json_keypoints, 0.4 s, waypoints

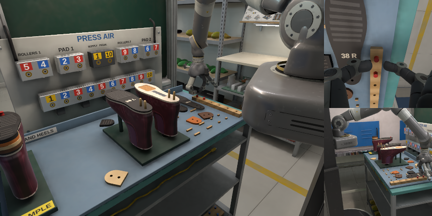R 496 -494 59, -2 -5 -100, -33 -94 6, 22, tips 0 -24 158, 30 124 157, 0 22 160, -30 125 157. Base. Camera 108 547 479, 47 -78 -42, -86 -51 -2
{"arm": {"points": [498.0, -488.0, 179.2, 502.6, -474.1, 58.2, 488.5, -514.1, 60.5], "thumb": [0.0, -24.2, 157.7], "index": [30.3, 124.3, 157.2], "middle": [0.0, 21.5, 160.0], "ring": [-30.3, 124.9, 156.9]}, "base": [0.0, 0.0, 0.000]}

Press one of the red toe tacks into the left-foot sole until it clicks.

{"arm": {"points": [497.3, -486.7, 170.6, 502.2, -473.3, 49.5, 488.0, -513.4, 52.0], "thumb": [0.0, -24.1, 157.7], "index": [30.3, 124.4, 157.1], "middle": [0.0, 21.6, 159.9], "ring": [-30.3, 124.8, 157.0]}, "base": [-0.4, 0.0, 0.000]}
